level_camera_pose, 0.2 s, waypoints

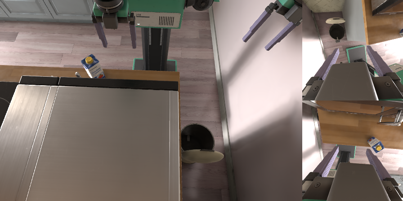R -98 452 398, 0 100 0, -100 0 5, 80. L 345 468 418, -33 92 -21, -94 -32 12, 80. Camera 1632, 0 91 41, 100 0 0
R475613350500600500400500505080 L586617355467592479406468512080

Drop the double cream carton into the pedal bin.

R462611352500600500400500505080 L583617355454584472411457516080
